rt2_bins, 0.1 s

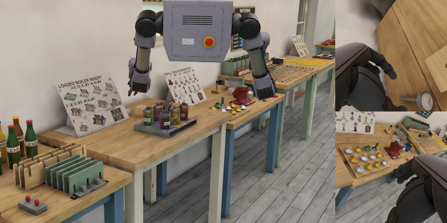R 496 -329 317, 6 0 -100, 100 0 6, 96, tips 15 -12 123, 26 105 124, 5 106 125, -16 106 122, -40 102 103. L 594 384 136, 0 39 -92, -95 27 11, 31, tips 16 -13 125, 23 -75 125, 5 -44 74, -11 -40 66, -27 -37 59. Base. Camera -1772 4 709, 96 6 -28, 7 -100 2

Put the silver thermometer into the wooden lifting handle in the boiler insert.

0 128 128 128 128 128 128 0 128 128 128 128 128 128 128 128 128 128 128 128 128 128 128 128 130 122 130 131 114 157 128 126 128 128 128 128 128 128 128 128 128 128 128 128 128 128 128 128
